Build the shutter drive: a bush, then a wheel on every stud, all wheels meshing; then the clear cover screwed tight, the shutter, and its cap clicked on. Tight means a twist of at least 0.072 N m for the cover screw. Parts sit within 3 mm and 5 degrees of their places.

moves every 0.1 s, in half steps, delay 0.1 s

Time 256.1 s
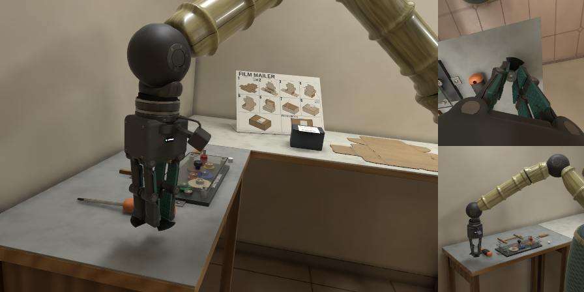C514 R479557366500600500436500423018e557442439

R514480587500504500500
R516492599500504500500e528482575
R518500602500504498500e525488580
R517500604500504498500e528488575
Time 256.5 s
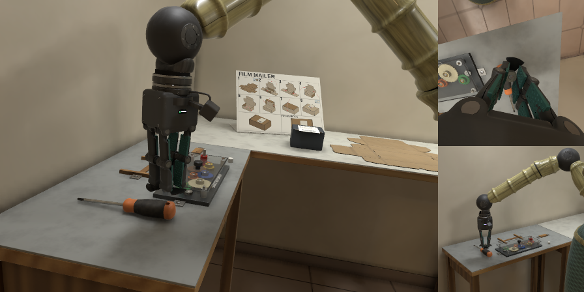C514 R482551384500600500435500424018e563436452

R517500604e530488571
R517498604502504500500e532490571
R518498602
R517500604500504498500
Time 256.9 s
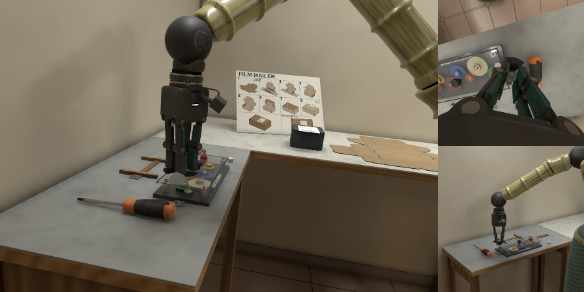C514 R486551407500600500433500426018e570433469

R517498604500504498500e537498568
R517498604500504500500e538500570
R518500602502504500500e537502566
R516498601502504500500
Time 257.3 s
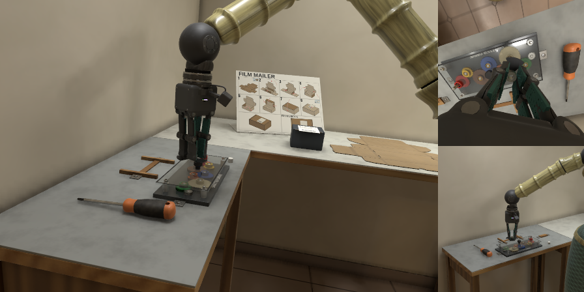C514 R489551430500600499431500428018e578433485

R518500602
R518498602e539508562
R515498593e536512560
R513502579e530512547
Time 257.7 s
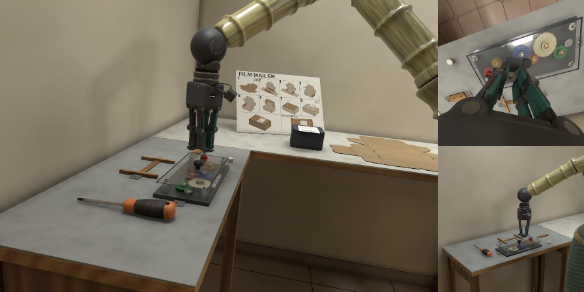C514 R493550453500600500430500429018e587434499

R509512552
R504518525
R501514510
R500504502
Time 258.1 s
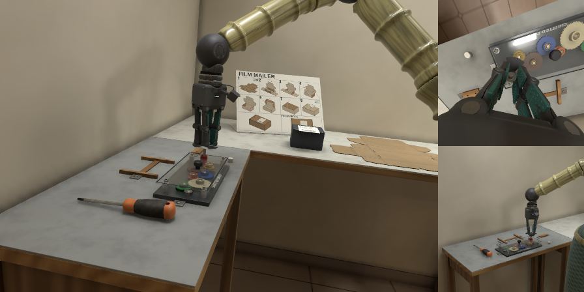C514 R495553465500600500429500429018e591436507

hold
hold
hold
hold
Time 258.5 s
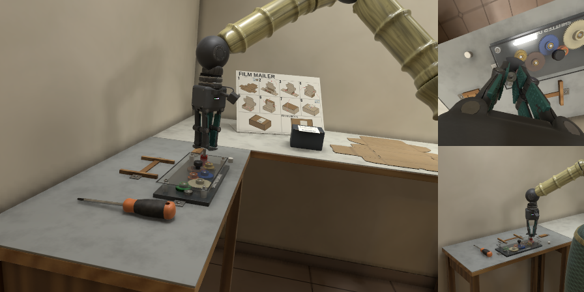C514 R495554466500600500429500429018e591436507

R500500498
R499502496
R497506495
R499508496
R500508498
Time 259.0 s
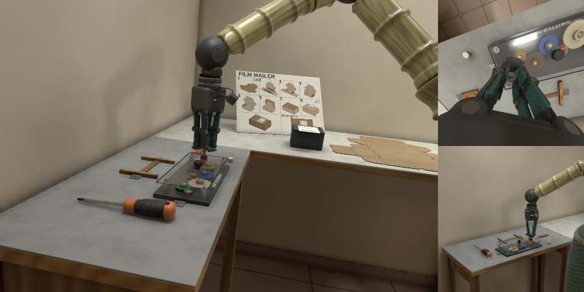C514 R494555465500600500429500429018e590436506

R502510500
R500510500
R500514498
R500510500
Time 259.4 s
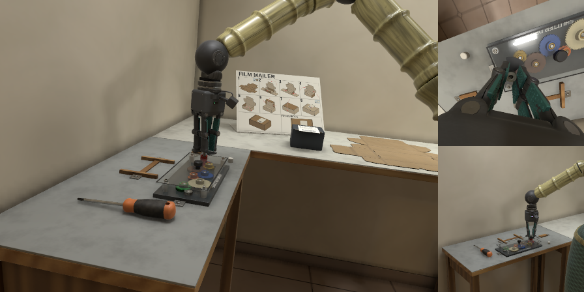C514 R494557465500600500429500429018e590437506

R500508498
R500510498
R500510500
R500508500
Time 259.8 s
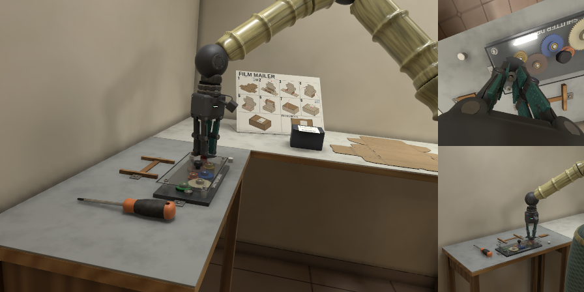C514 R495559465500600500429500429018e589437506

hold
hold
R500500498500502500510
R500500498500502500509
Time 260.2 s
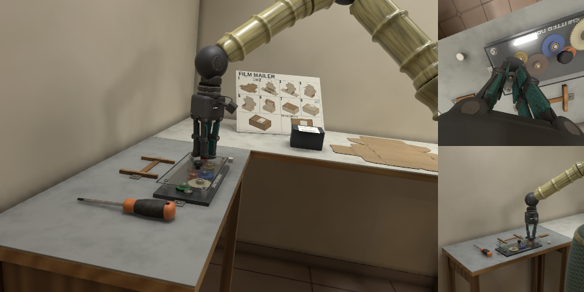C514 R494560465500600500429500429018e588438506

R500500500500500500500
hold
R500490500e503504508
R500474498
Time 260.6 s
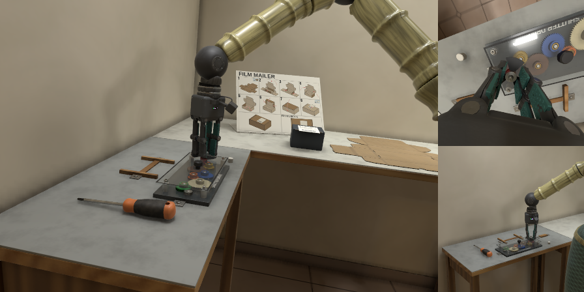C514 R495560465500600500429500429027e588438505

R505462505500500500507
R514458514
R530466531500498500500
R547482549500494500500e558498545
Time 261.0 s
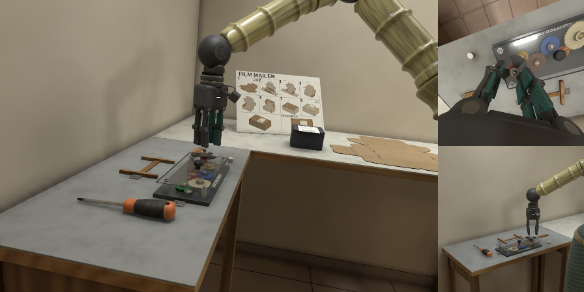C514 R497552467500600500429500429034e593436507

R560494563500494498500e566506558
R565500568500494498500
R558504559500494500500
R546512545500494500500
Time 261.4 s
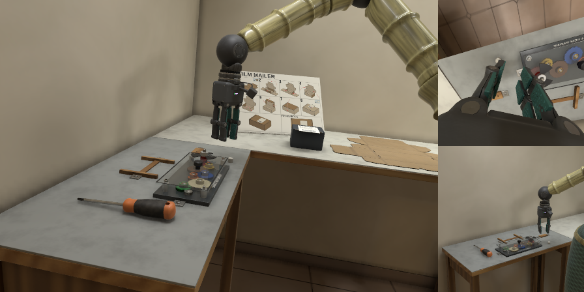C514 R509551481500600500433500426034e607436518

R530522531
R514532514e500512512
R504526503e489510504
R500512498
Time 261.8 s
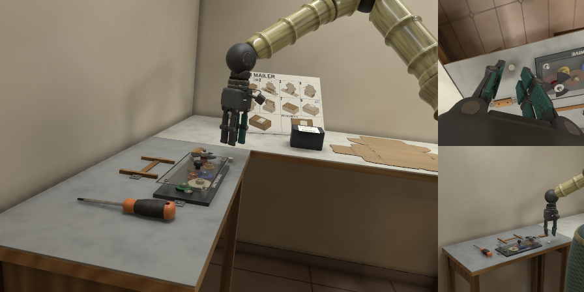C514 R515556487500600500434500425034e613438524

R500502498
hold
hold
R500512498500500500492
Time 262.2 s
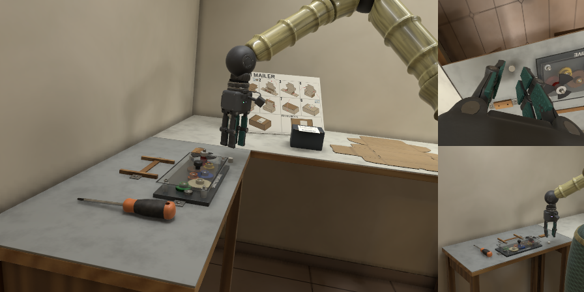C514 R515557487500600500434500425034e612439524

R498526498
R498540498
R498546498e475516502
R500540498
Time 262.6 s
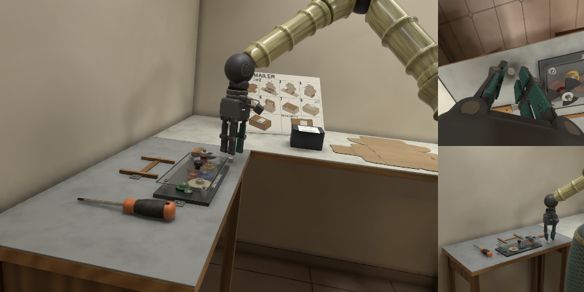C514 R514564486500600500434500425026e609440524

R500528498
R500514498500500500500
hold
R500498500
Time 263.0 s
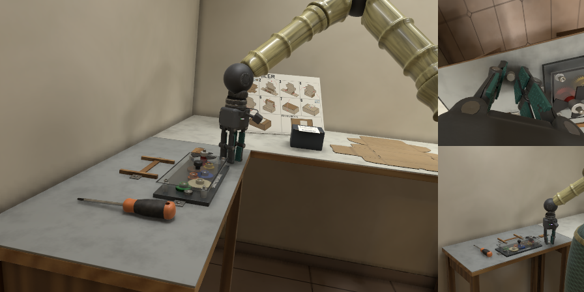C514 R515569486500600500434500425026e606442524

R500498500500500500474
hold
hold
hold
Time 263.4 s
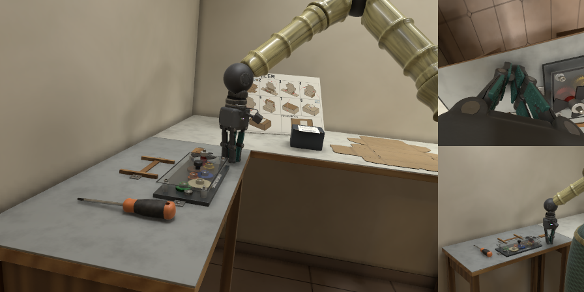C514 R514569486500600500434500425011e606442524

hold
hold
R500480500
R500458500
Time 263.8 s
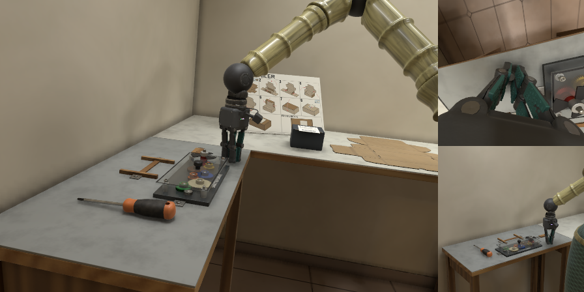C514 R515569486500600500434500425011e606442524

R499438496e528484500
R494428489e527484498
R483438479e506484485
R468456467e482484473
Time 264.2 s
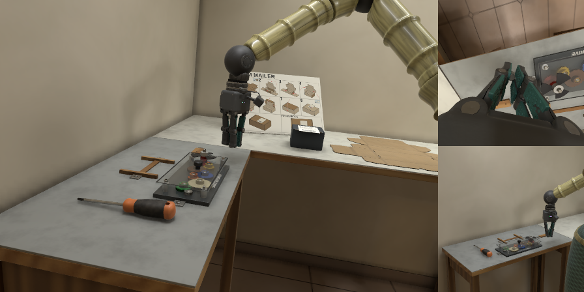C514 R513555485500600500434500425011e611439524

R451478450e453490461
R440492437e436494454
R437498434e432498452
R440500437e438502455
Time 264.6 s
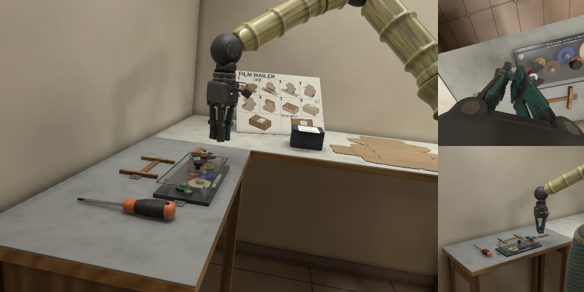C514 R502550474501600500434501425011e602436516

R460510456e454508469
R477520476
R493516493
hold
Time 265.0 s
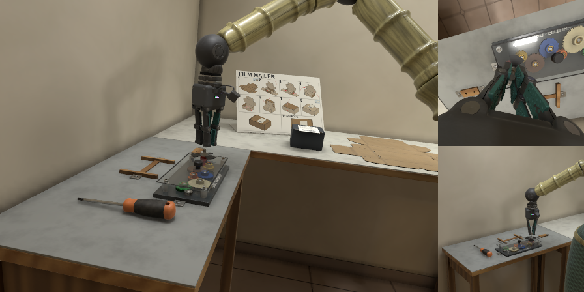C514 R495553465501600500434500425011e591437508

hold
R500498500
hold
R498502498
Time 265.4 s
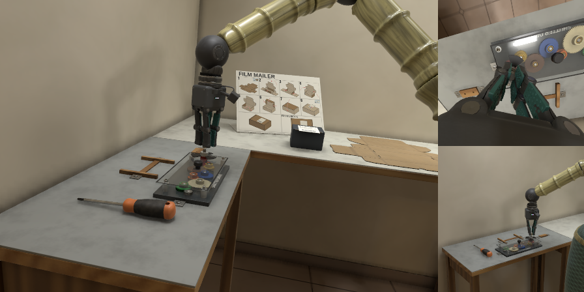C514 R495553465500600500434500425011e591437508

R499504496
R498508498
R500510500
R500510500
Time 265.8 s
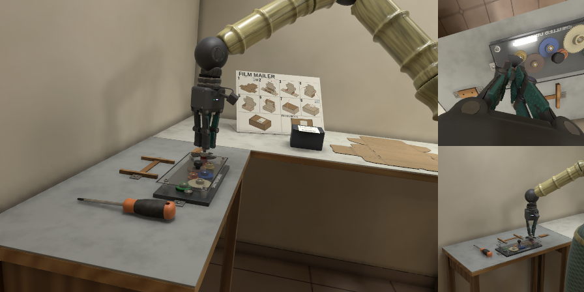C514 R494555465500600500434500425011e590437508

R500510498
hold
R500506500
R500502500
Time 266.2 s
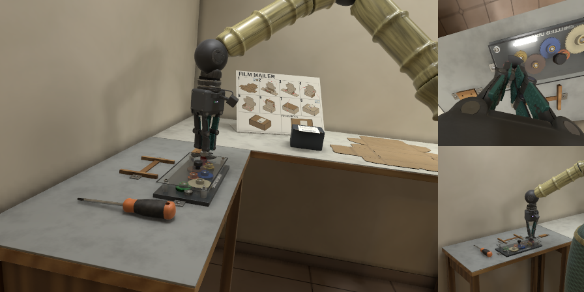C514 R494556465500600500434500425011e590438507

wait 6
R500506500
R500510500
R500514500
R500518500
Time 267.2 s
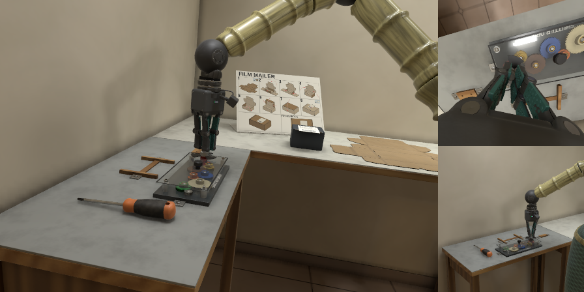C514 R494556465500600500434500425011e590438507

R500522500
R500524500
R498528500
R498532500
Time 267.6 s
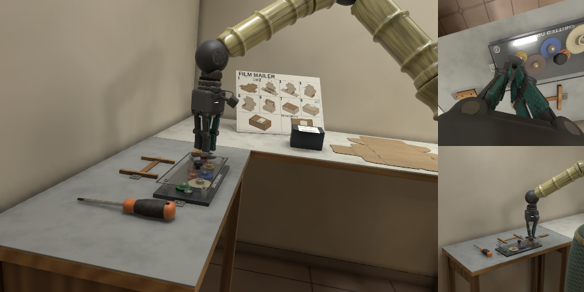C514 R495556465500600500434500425011e589438507

hold
hold
R500518500
R500508500
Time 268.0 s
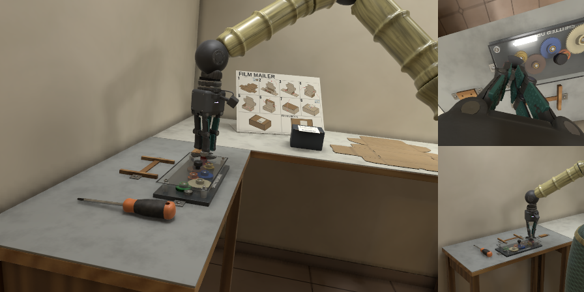C514 R495556465500600500434500425011e589438507

R500504500
hold
R498502498
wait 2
R500500500
hold
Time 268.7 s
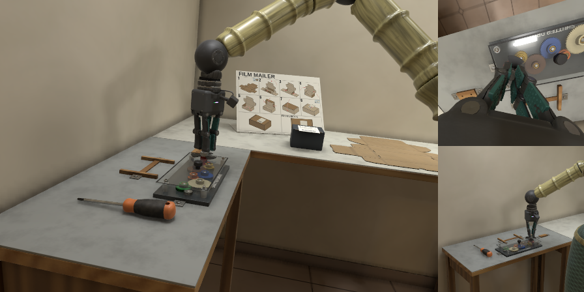C514 R495556465500600500434500425011e590437507

hold
hold
R500500500500500500511
hold
hold
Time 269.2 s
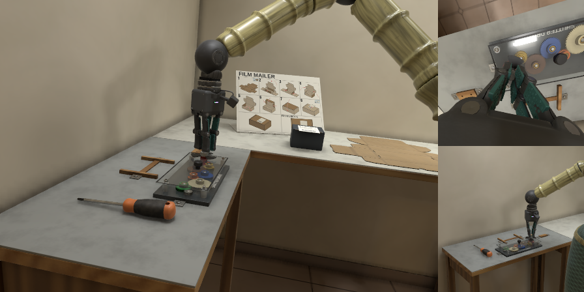C514 R495556465500600500434500425014e590437507

hold
R500494498
R500482498
R500466498500500500538
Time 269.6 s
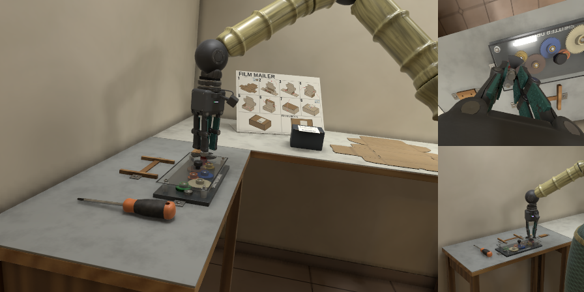C514 R494556465500600500434500425022e590437507

R504444499
R511426496e536476501
R521418493e544474504
R529420494e550472503
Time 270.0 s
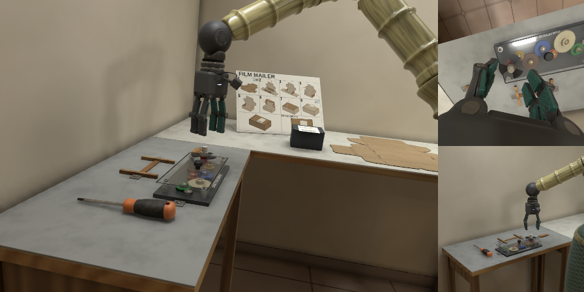C514 R496542465500600500434500425060e595433507

R533426493e550474503
R531436492e544478502
R523452493e532484501
R515470496e518490501
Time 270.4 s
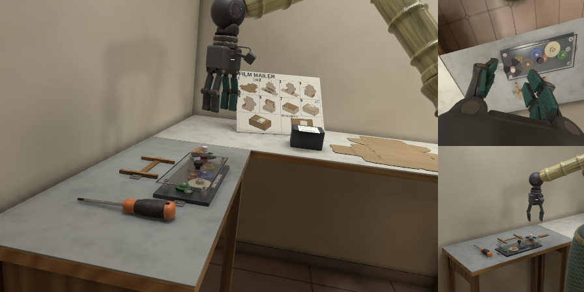C514 R503527463500600500434500425060e606428508

Re506496501
hold
hold
hold
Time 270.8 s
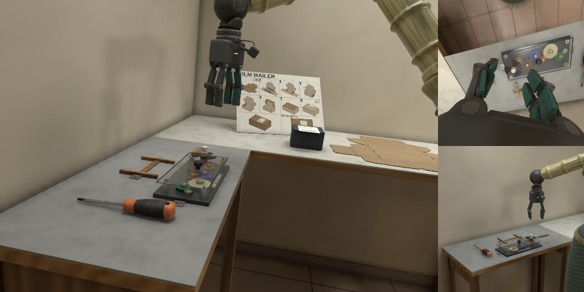C514 R504524463500600500434500425060e609426508

hold
hold
hold
hold
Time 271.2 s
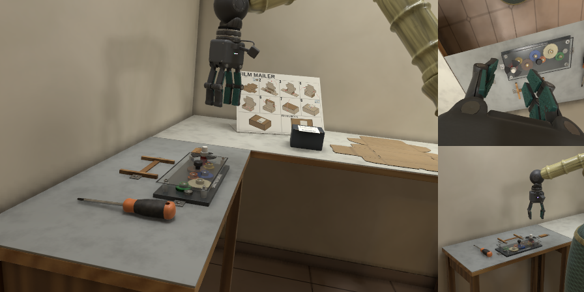C514 R504524463500600500434500425060e609426508

hold
hold
hold
hold
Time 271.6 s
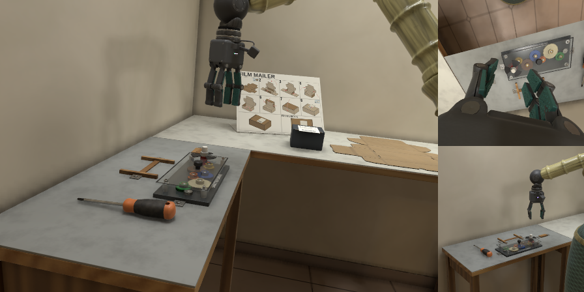C514 R504524463500600500434500425060e609426508

done
